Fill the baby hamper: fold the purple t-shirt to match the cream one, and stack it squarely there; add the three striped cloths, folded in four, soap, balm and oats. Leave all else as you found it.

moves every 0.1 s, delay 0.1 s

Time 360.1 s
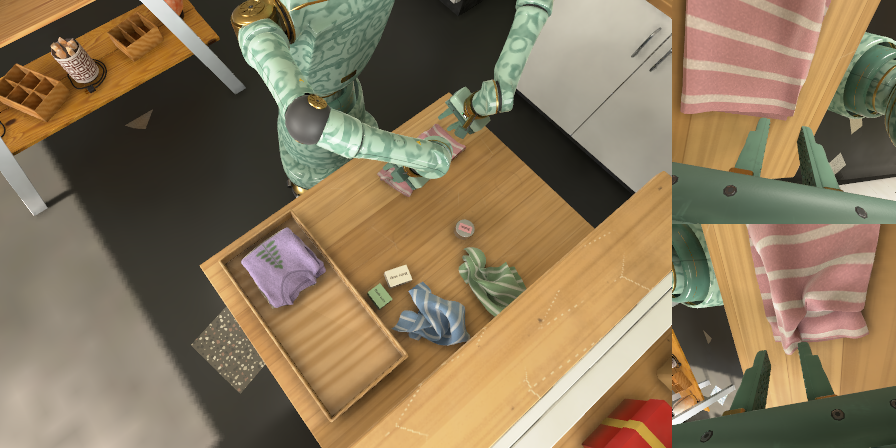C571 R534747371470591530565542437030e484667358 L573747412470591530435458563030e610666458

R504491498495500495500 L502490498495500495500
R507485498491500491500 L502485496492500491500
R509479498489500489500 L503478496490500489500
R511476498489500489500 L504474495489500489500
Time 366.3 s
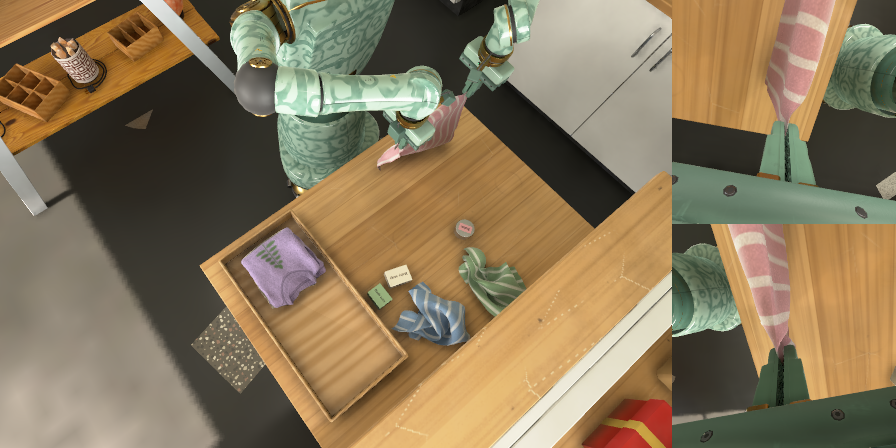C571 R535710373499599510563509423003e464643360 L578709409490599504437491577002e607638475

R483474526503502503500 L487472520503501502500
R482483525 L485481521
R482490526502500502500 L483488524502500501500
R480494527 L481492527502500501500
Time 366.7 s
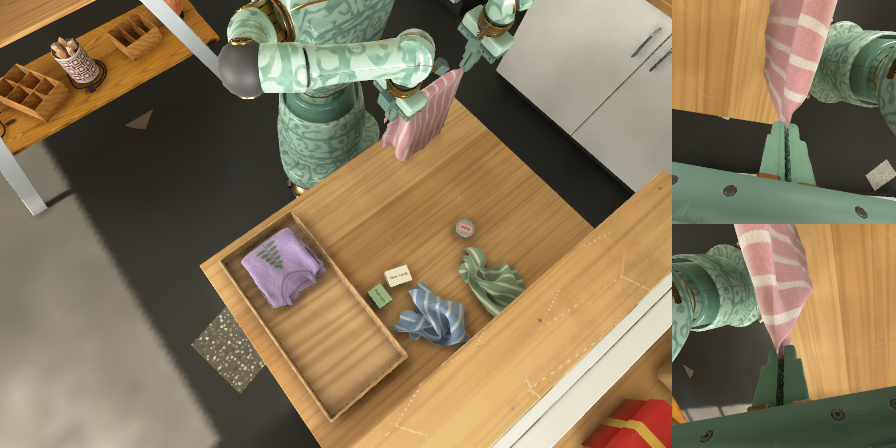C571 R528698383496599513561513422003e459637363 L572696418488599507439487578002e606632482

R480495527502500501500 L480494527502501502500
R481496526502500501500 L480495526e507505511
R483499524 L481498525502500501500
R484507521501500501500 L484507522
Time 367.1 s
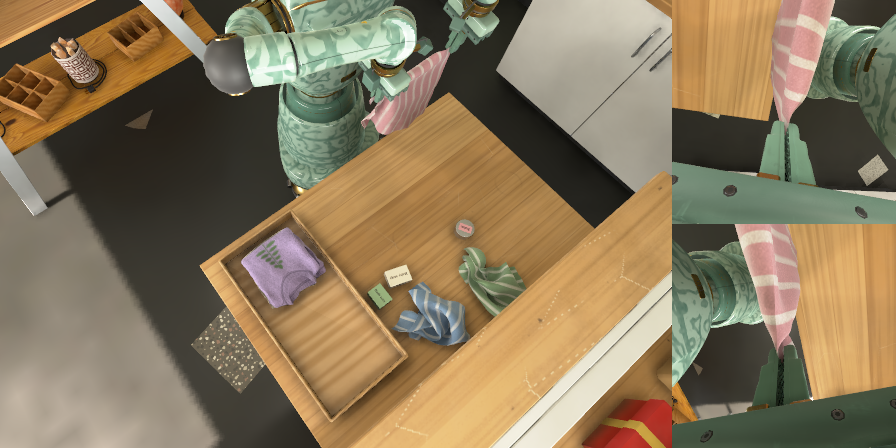C571 R519696396495599516561516422003e453636364 L563693431487599509440485578002e608633488

R485517518 L485517518501500501500
R488527515e501508495 L488527514
R492534511e505510494 L491534511
R496538506 L495538507499500500500
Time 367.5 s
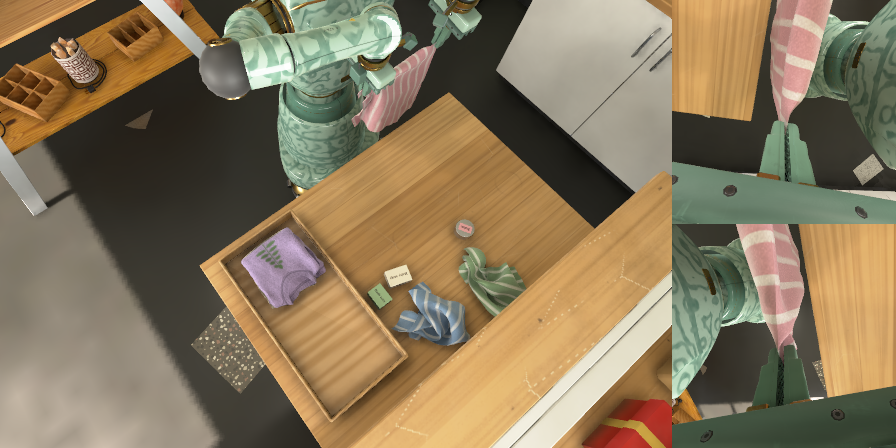C571 R514703403494598516561516423003e452638362 L558700437486598510440483578002e610635489

R498541502499500499500 L498541502
R500543500 L500543500499500499500
R500542500499500499500 L500543501498500499500
R500537501499500498500 L500537501e503512488
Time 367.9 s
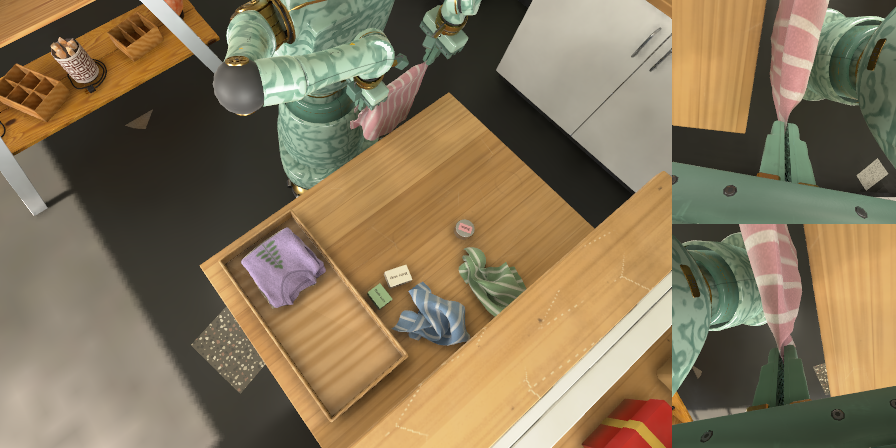C571 R513721404494599515561516422003e457645358 L557718439487599510440484578002e613642483

R500528501 L500529501498500499500e501510489
R499515500499500499500 L500515501
R499505500 L500505501
L500499500
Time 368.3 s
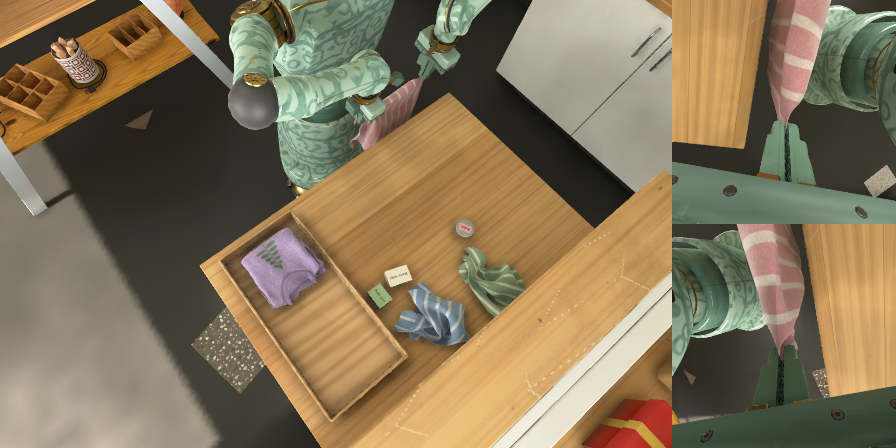C571 R513733404496599514561514422003e461651356 L557731439488599507439487578002e614647479

hold
hold
hold
hold
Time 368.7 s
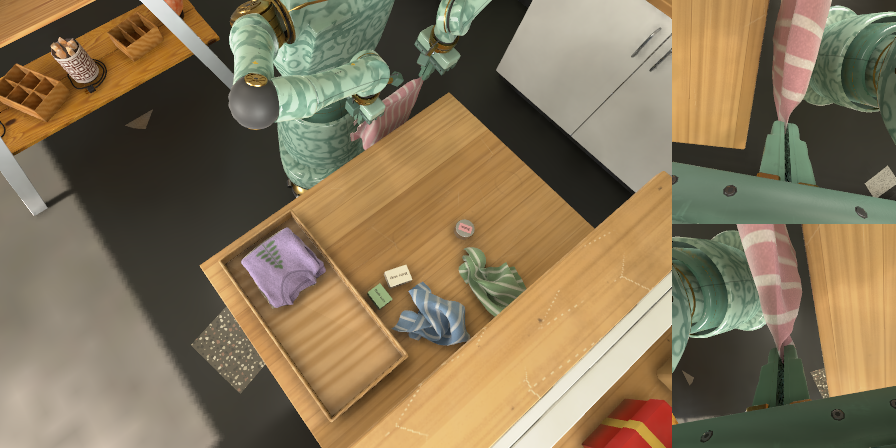C571 R513733404496599514562513422003e461651356 L557731439488599507439487578002e614647479

hold
hold
hold
hold
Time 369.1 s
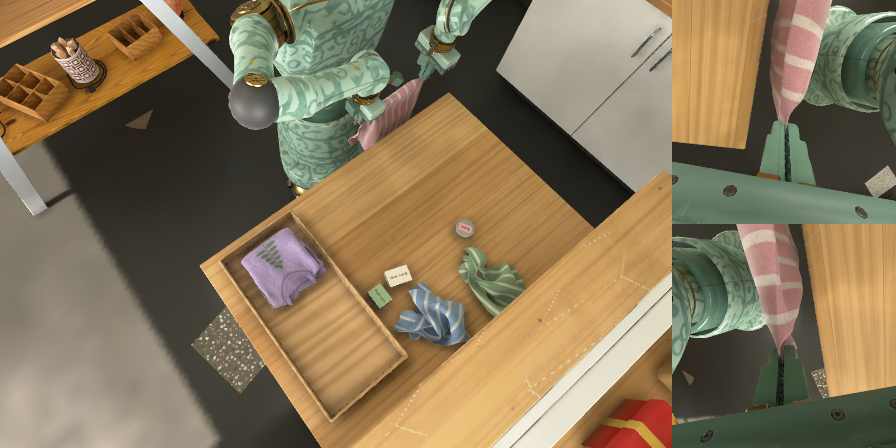C571 R513733404496599514562513422003e461651356 L557731439488599507439487578002e614647479

hold
hold
hold
hold
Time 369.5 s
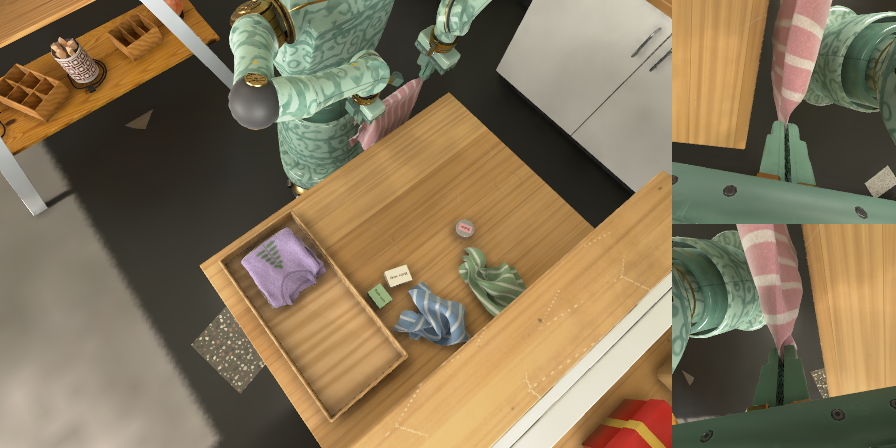C571 R513733404496599514562513422003e461651356 L557731439488599507439487578002e614647479

hold
hold
hold
hold
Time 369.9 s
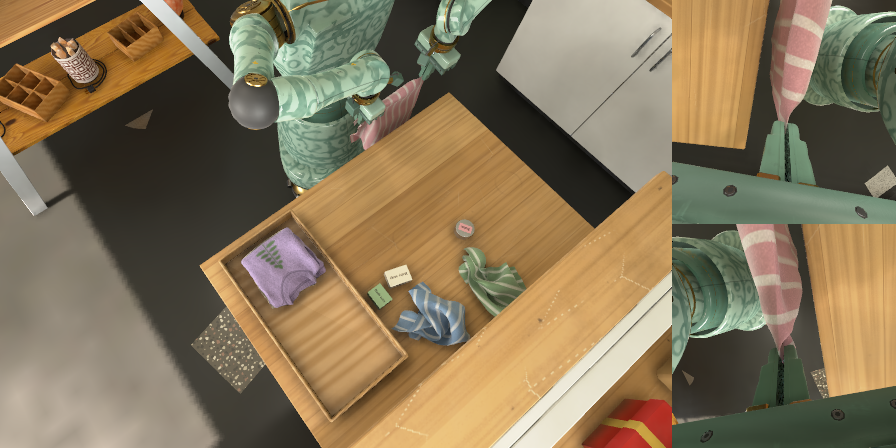C571 R513733404496599514562513422003e461651356 L557731439488599507439487578002e614647479

hold
hold
hold
hold
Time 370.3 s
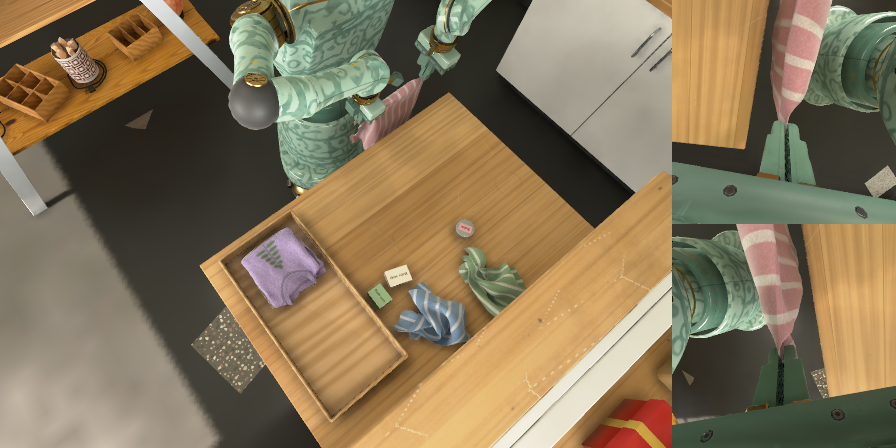C571 R513733404496599514562513422003e461651356 L557731439488599507439487578002e614647479

hold
hold
hold
hold
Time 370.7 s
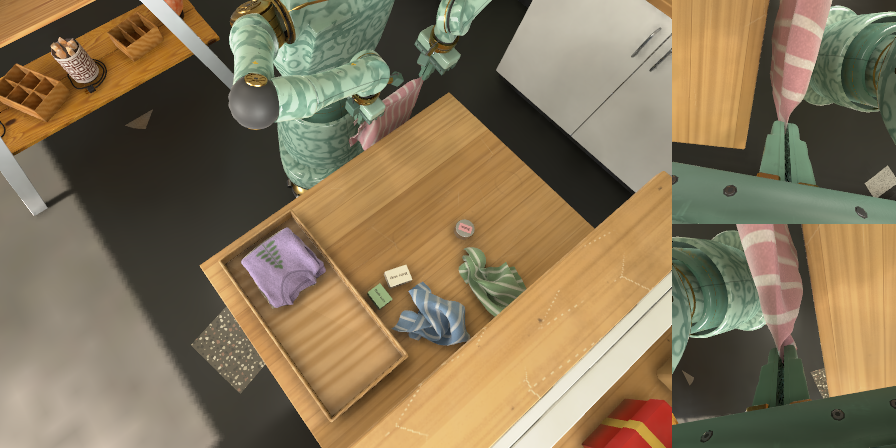C571 R513733404496599514562513422003e461651356 L557731439488599507439487578002e614647479

hold
hold
hold
hold
hold
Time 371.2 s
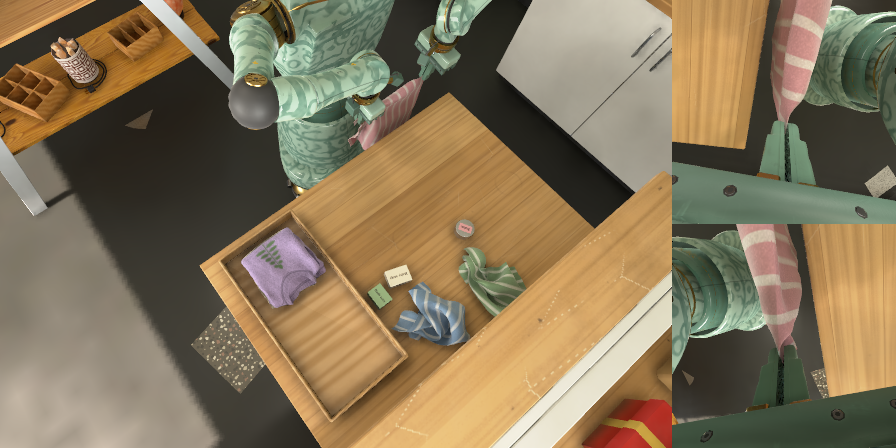C571 R513733404496599514562513422003e461651356 L557731439488599507439487578002e614647479

hold
hold
hold
hold
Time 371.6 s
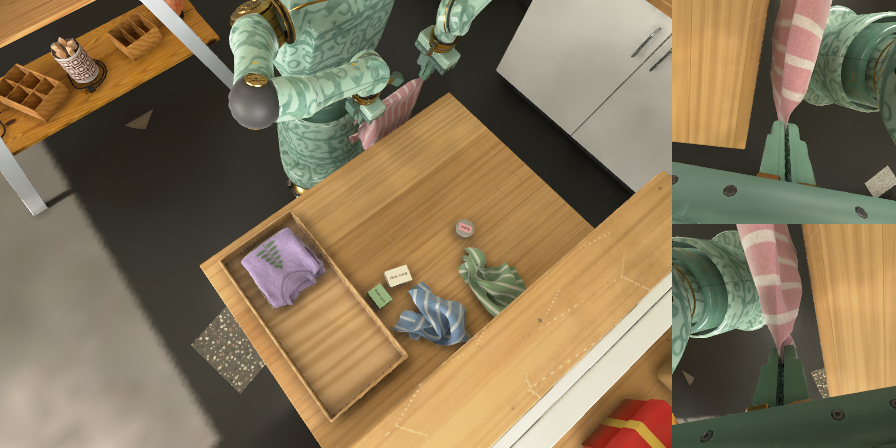C571 R513733404496599514562513422003e461651356 L557731439488599507439487578002e614647479

hold
hold
hold
R504512494502501501500 L506512493502500501500
R509524488503501503500 L512524486504500502500
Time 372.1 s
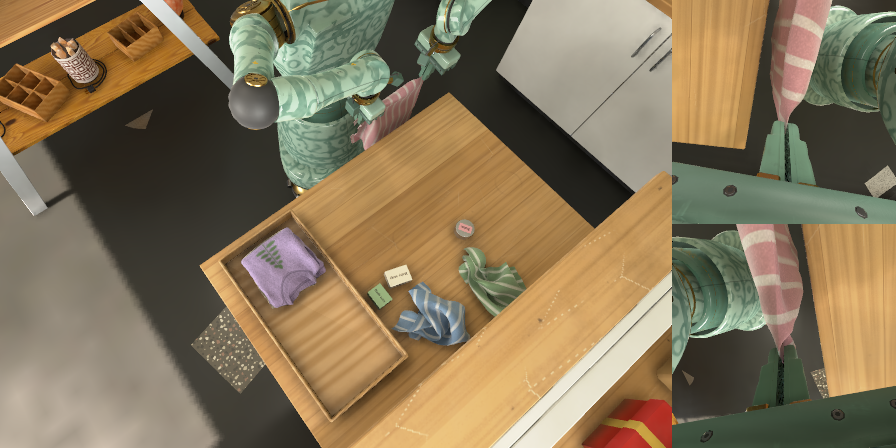C571 R513733404496599514562513422003e461651356 L557731439488599507439487578002e614647479

R512530482504500503500e512519496 L517530479504500503500
R514527480503500503500e510516496 L519528477504500503500
R514519481503500502500e510514498 L519521478503500503500
R514512481503500502500 L518515477503500502500
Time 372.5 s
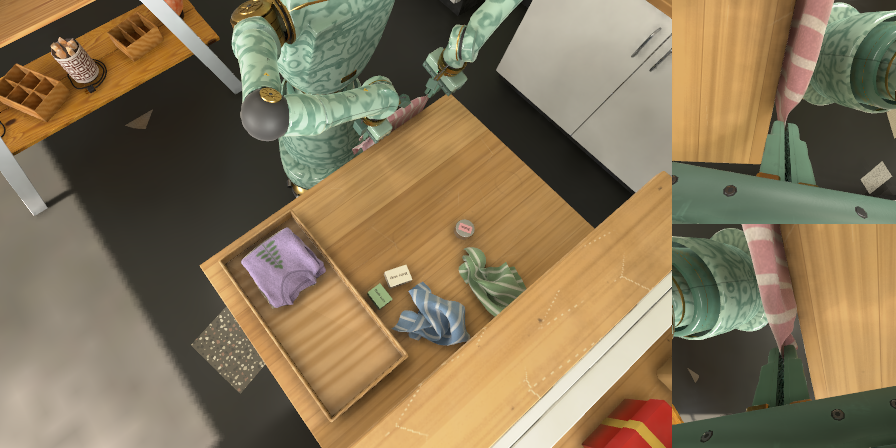C571 R518745397491598519560521423003e466658354 L563742430483598514440479577002e615655472

R515506481504500502500 L519511477503500502500
R515504481504500503500 L519509477503500502500
R515504481503500503500 L518507478503500502500
R515503481503500502500 L518505479503500502500
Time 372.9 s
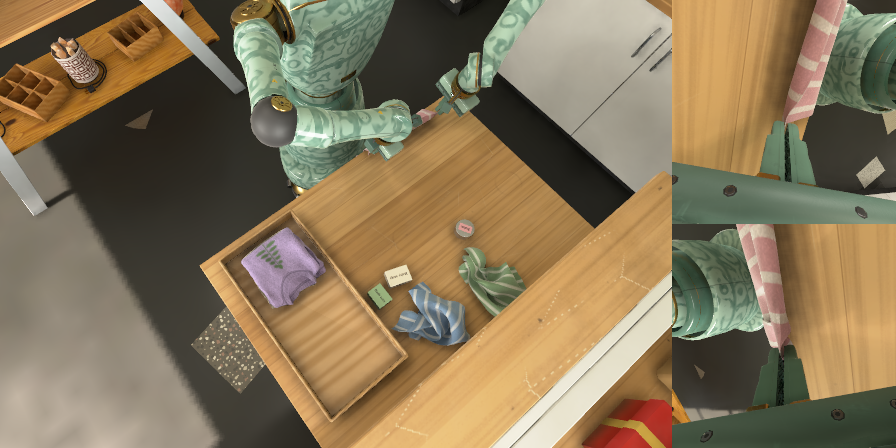C571 R524749389487596525560527424003e469663354 L571747420479596519441473576002e614661467

R515502481501500501500 L517503479
R515501480498500499500 L517502478499500499500
R516501479497500498500 L518502478497500497500
R516501479497500498500 L518502478497500497500
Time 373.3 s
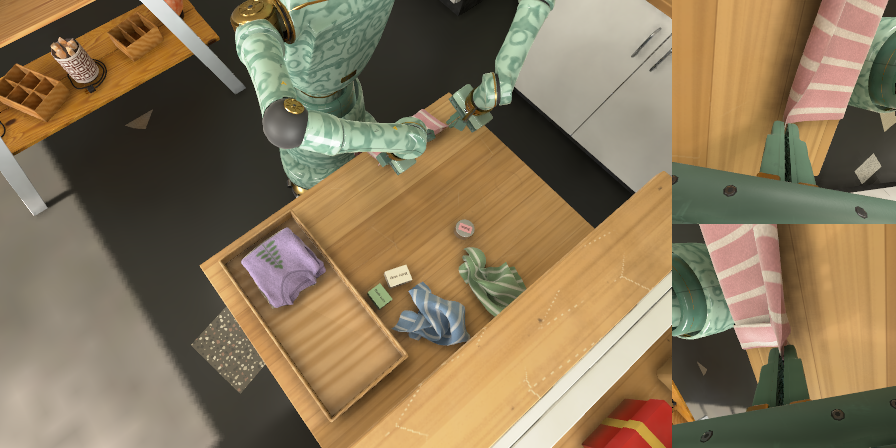C571 R531750380486595526559530425003e474665355 L579749411477595521442470575002e612664462

R516501479498500498500 L518502479497500498500
R516501479498500498500 L517502480498500498500
R515501481497500498500 L516501481498500497500
R513500483497500498500 L514501483497500497500
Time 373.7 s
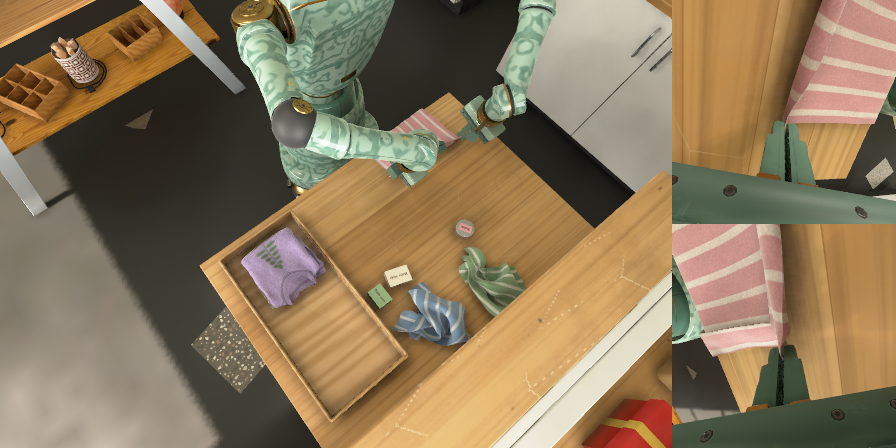C571 R538751371488596524560526424003e478667356 L586750402480596517441474576002e609667457

R510500487497500498500 L511500487
R508500490497501498500 L509500490498500498500
R504500494 L505500495
L502500499499500499500
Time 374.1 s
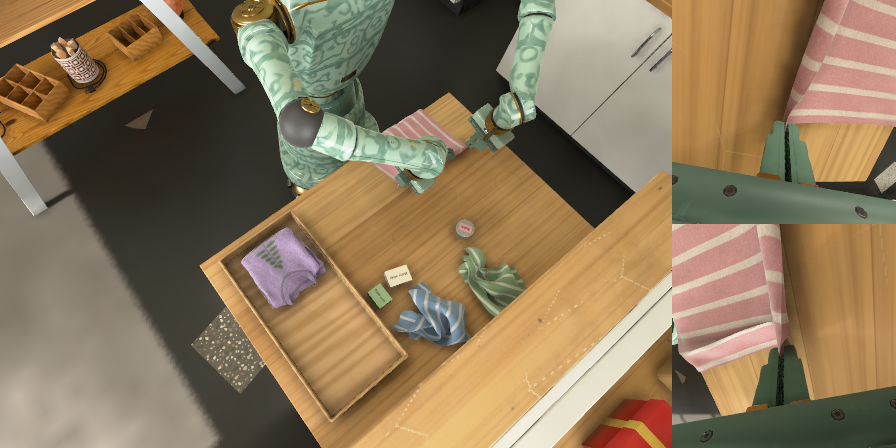C571 R543751365491598520560521423003e481668357 L591751395482597514440478577002e607668454

L500499501
hold
hold
hold
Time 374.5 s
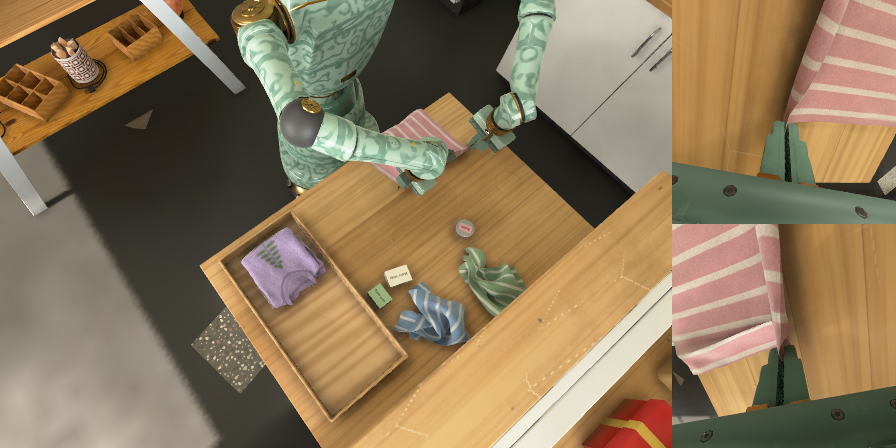C571 R543751365491598519560521423003e481668357 L591751395483598513440479577002e607668454

hold
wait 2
R501501499498499499500 L501501498498500498500
R503503498497499497500 L502503496496500497500
R504504497496500496500 L503504496496499497500
